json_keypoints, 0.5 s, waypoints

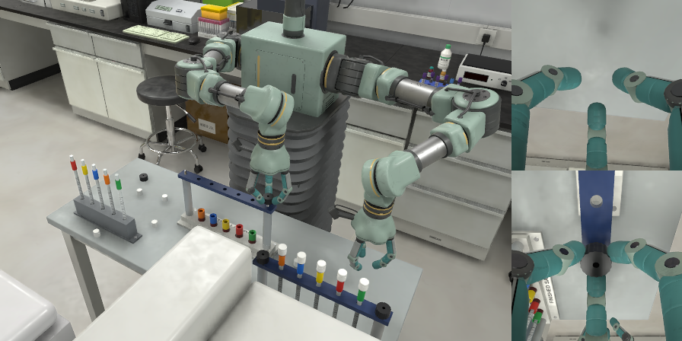R 467 176 195, 0 0 -100, -86 50 0, 21, tips 0 -20 146, 16 10 146, -15 8 146. L 449 427 100, 0 0 -100, -78 -62 0, 31, tips 0 24 147, 21 -12 147, -20 -12 147. Base. Camera 1181 557 831, -71 -42 -57, -51 86 1
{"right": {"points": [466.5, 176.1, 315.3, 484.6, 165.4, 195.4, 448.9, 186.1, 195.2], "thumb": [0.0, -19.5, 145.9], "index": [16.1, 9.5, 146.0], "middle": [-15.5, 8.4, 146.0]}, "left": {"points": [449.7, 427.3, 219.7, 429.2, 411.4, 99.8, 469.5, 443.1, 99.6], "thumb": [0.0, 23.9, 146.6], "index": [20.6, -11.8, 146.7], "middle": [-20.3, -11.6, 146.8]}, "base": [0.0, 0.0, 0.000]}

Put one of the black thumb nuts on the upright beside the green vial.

{"right": {"points": [466.3, 175.9, 310.8, 478.1, 168.7, 190.9, 455.1, 182.1, 190.8], "thumb": [0.0, -10.1, 141.8], "index": [4.4, 3.1, 140.0], "middle": [-3.1, 1.8, 139.2]}, "left": {"points": [449.8, 427.3, 219.7, 429.2, 411.3, 99.8, 469.6, 443.1, 99.6], "thumb": [0.0, 23.5, 147.2], "index": [20.4, -11.7, 146.9], "middle": [-20.3, -11.5, 147.0]}, "base": [0.0, -0.1, 0.000]}
